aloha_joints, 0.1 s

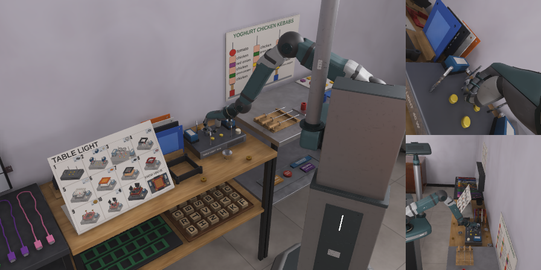R joints -85 60 94 -25 0, 98 662 74, 2 25 -97, 7 97 25, 11, tips 15 33 125, 24 59 126, 7 60 125. Torso joints 733. Base. Camera -1278 1 1033, 75 38 -54, 44 -90 -3
[-1.491, 1.055, 1.636, -0.444, -0.008, 0.12, 0.015, 0.033, 0.125, 0.024, 0.059, 0.126, 0.007, 0.060, 0.125, 0.733, 0.000, 0.000, 0.000]

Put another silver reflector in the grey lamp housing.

[-1.491, 1.054, 1.636, -0.445, -0.007, 0.15, 0.015, 0.032, 0.124, 0.024, 0.061, 0.125, 0.006, 0.062, 0.125, 0.733, 0.000, 0.000, 0.000]
